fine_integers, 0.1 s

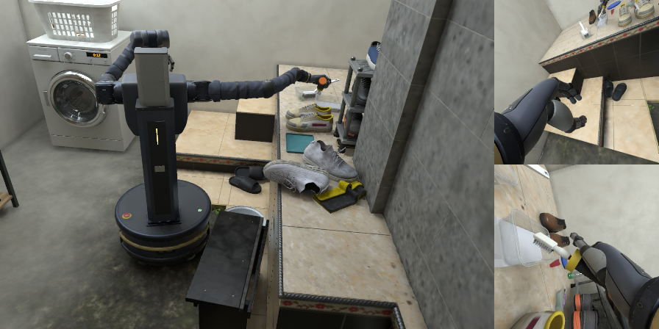R 253 -976 817, -45 -59 -67, 42 -80 42, 0, tips 65 96 79, 22 51 88, 5 47 83, -12 44 78, -29 46 70. L 543 -54 856, -10 -18 -98, -26 95 -14, 34, tips 15 -22 124, 24 -71 126, 7 -71 125, -10 -40 66, -21 -39 60. Base. Camera -1680 -69 1564, 83 -19 -53, -19 -98 6
25269,-97594,81714,24253,3814,-7834,0,6495,9632,7935,2181,5064,8820,509,4709,8303,-1158,4428,7766,-2918,4625,6987,54285,-5438,85556,3884,-29822,2454,3433,1503,-2196,12442,2361,-7119,12562,668,-7140,12546,-996,-4026,6618,-2111,-3889,5981,0,0,0

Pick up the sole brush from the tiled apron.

25289,-97571,81784,24276,3805,-7831,0,6415,9540,8005,2183,4891,8424,510,4637,7726,-1164,4400,7339,-2926,4649,6874,54294,-5411,85556,3887,-29825,2461,3428,1510,-2267,12450,2349,-7071,12565,670,-7135,12549,-1004,-4045,6566,-2091,-3929,5963,0,0,0
